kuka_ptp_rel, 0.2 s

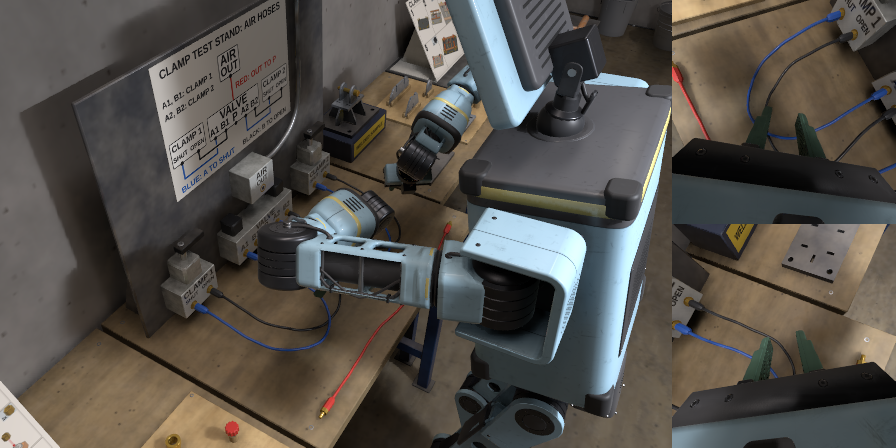R joints 97 42 -116 122 46 -95 -38, 411 -277 109, 36 -47 -81, -80 -60 -1, 34. L joints 96 17 -113 110 58 -101 -29, 411 132 111, 36 47 -81, 79 -61 0, 34. Torso joints 499. Base. Camera -71 878 1082, 38 -64 -67, -86 -51 1

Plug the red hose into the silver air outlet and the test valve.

R: PTP_REL {A1 -2.24, A2 -0.39, A3 1.30, A4 2.20, A5 3.21, A6 -5.10, A7 8.85}
L: PTP_REL {A1 1.01, A2 3.61, A3 -3.02, A4 5.62, A5 2.96, A6 -1.08, A7 9.68}
